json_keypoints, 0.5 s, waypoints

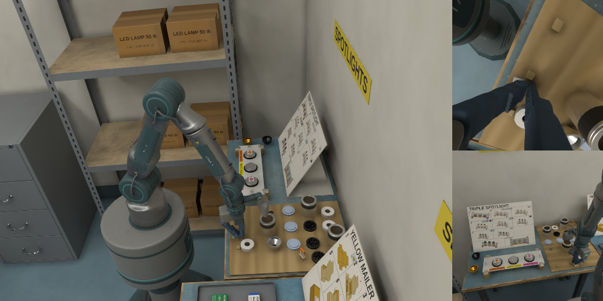R 380 -124 12, 3 1 -100, 99 12 3, 4. Base. Camera 389 -1159 1183, -2 80 -60, 99 -5 -10
{"arm": {"points": [375.9, -125.3, 132.1, 367.7, -125.3, 11.7, 391.5, -122.5, 12.5]}, "base": [0.0, 0.0, 0.000]}

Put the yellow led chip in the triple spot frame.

{"arm": {"points": [366.3, -126.0, 131.0, 341.2, -127.6, 10.3, 396.9, -122.9, 11.7]}, "base": [0.0, -0.2, 0.000]}
